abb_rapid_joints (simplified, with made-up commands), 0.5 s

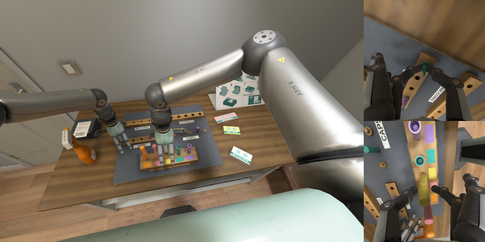R joints 102 9 -112 106 -67 8 9, 434 7 153, -3 0 -100, -100 6 3, 28, tips 0 -24 144, 23 84 142, 0 22 146, -23 85 141. L joints 94 32 -125 80 -59 12 -20, 577 254 58, -5 -3 -100, 93 35 -6, 7, tips 0 14 144, 23 -88 140, 0 -10 146, -23 -81 144. Torso joints 841. Base. Camera 131 -12 713, 62 -11 -78, -17 -98 0
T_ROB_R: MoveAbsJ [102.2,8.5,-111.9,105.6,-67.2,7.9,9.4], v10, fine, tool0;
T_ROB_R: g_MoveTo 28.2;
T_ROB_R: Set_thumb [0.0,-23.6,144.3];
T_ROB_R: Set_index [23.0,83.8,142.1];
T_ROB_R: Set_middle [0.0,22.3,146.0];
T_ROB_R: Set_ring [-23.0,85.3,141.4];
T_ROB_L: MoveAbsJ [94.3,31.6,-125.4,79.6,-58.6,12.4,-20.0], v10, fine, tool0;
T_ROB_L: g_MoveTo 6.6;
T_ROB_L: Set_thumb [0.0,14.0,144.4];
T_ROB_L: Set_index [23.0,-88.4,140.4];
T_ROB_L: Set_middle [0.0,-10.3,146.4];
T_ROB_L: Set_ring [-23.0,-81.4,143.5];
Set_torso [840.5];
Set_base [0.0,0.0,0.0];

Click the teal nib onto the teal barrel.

T_ROB_R: MoveAbsJ [96.9,6.5,-116.9,102.9,-62.8,1.0,8.3], v150, fine, tool0;
T_ROB_R: g_MoveTo 44.7;
T_ROB_R: Set_thumb [0.0,-31.6,145.3];
T_ROB_R: Set_index [23.0,101.9,129.8];
T_ROB_R: Set_middle [0.0,30.7,146.1];
T_ROB_R: Set_ring [-23.0,101.6,129.3];
T_ROB_L: MoveAbsJ [94.4,31.6,-125.4,79.6,-58.6,12.4,-20.0], v10, fine, tool0;
T_ROB_L: g_MoveTo 0.0;
T_ROB_L: Set_thumb [0.0,0.3,138.3];
T_ROB_L: Set_index [23.0,-89.1,140.2];
T_ROB_L: Set_middle [0.0,11.8,135.0];
T_ROB_L: Set_ring [-23.0,-78.6,144.5];
Set_base [-0.2,0.2,0.0];
